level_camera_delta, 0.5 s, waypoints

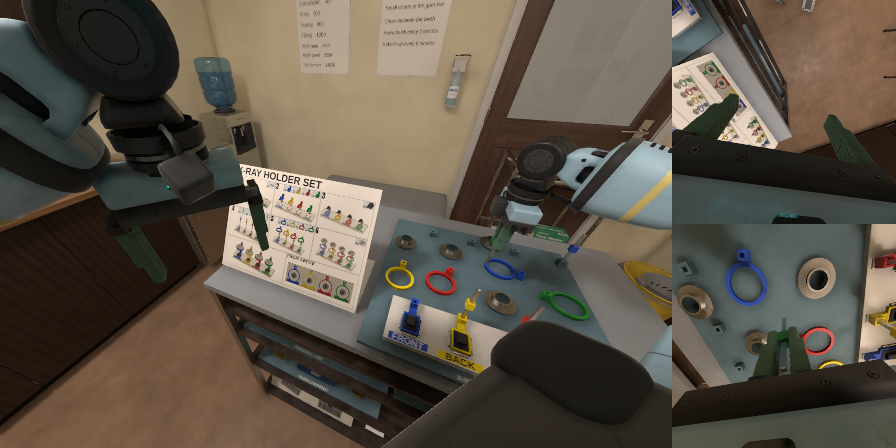R 391 354 411, 0 100 0, -38 1 -92, 13. L -154 197 206, 0 100 0, -89 0 -45, 110. Base. Camera 1358, 0 59 81, 100 0 0

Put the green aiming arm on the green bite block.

R557505314499500501494 L500500500500500500500 B500500500
